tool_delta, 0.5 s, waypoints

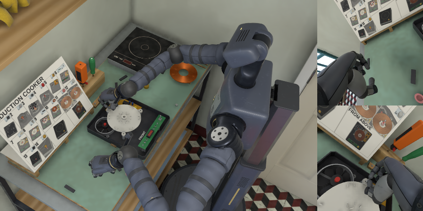R -136 1360 1027, -1 100 1, -88 -2 47, 0, tips 17 35 106, 19 54 108, 7 44 67, -10 42 60, -21 40 54. L -119 1291 651, 0 100 0, 98 0 -19, 14, tips 18 -26 107, 17 -67 108, 6 -44 74, -10 -40 66, -21 -39 59. Base. Camera 2253, 7 79 61, 100 -8 0

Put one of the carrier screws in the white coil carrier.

R500500507500500500501t500501499i500498499m500499499r500500500l500500500 L500500500500500499501t500500500i500500500m500500500l500500500 B500500501
